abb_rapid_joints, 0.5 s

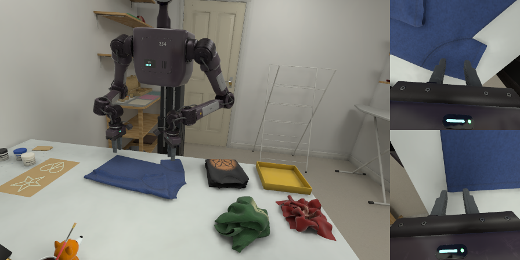R joints -24 21 -10 115 -78 -74 6, 239 -178 51, 0 0 -100, 100 0 0, 30. L joints -31 24 -22 121 -38 -79 23, 217 126 56, 3 -1 -100, -73 -68 -1, 35. Torso joints 828. Base. Camera 1092 452 548, -91 -22 -34, -26 96 7
T_ROB_R: MoveAbsJ [-24.1,21.5,-10.0,115.3,-77.6,-74.5,5.5], vmax, fine, tool0;
T_ROB_R: g_MoveTo 30.2;
T_ROB_L: MoveAbsJ [-31.2,23.9,-22.4,121.0,-38.4,-78.8,22.5], vmax, fine, tool0;
T_ROB_L: g_MoveTo 35.2;
Set_torso [828.2];
Set_base [0.0,0.0,0.0];

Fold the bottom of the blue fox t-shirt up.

T_ROB_R: MoveAbsJ [-24.1,21.4,-9.9,115.3,-77.7,-74.5,5.6], vmax, fine, tool0;
T_ROB_L: MoveAbsJ [-29.1,30.3,-27.5,121.4,-45.7,-76.6,17.0], vmax, fine, tool0;
Set_base [-0.1,0.1,0.0];
